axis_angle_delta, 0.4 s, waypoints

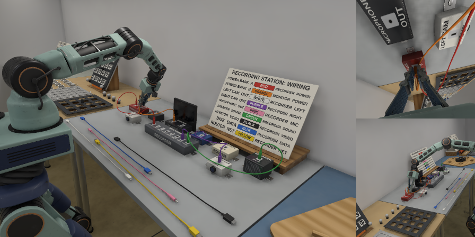R 651 381 66, 1 57 -82, -100 -1 -2, 10. Base. Camera -103 -822 533, 61 70 -37, 76 -64 3

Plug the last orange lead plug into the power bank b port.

position: -0.1 -0.1 -0.9; rotation: -0.99 0.11 0.11 0.5; gripper: 0.0
base: 0.0 0.0 0.0
